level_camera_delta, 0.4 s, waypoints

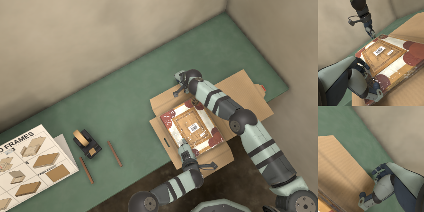R 23 1273 569, 8 98 -16, -47 18 87, 38, tips 13 5 96, 13 74 97, 5 37 62, -8 34 56. L 50 1295 284, 16 93 32, 48 20 -85, 28, tips 13 -12 90, 13 -68 91, 6 -36 62, -8 -34 55. Base. Camera 2099, -6 93 35, 100 6 0

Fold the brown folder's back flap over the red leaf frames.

R504510479501499500499t500500500i500500499m500500500r500500499 L499508500497500498501t498502500i500501502m500499499r500500499 B500500500
